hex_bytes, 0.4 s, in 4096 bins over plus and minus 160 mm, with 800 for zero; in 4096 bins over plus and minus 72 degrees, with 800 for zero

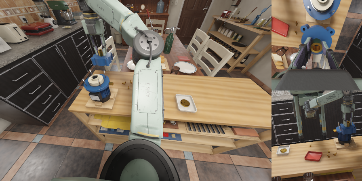R -203 228 525, 0 100 -2, -100 0 -1, 32. Base. Head 5 47. Camera 490, 0 73 68, 100 0 0

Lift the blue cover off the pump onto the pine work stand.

60A7B2CFE800800800FFF800800800800800
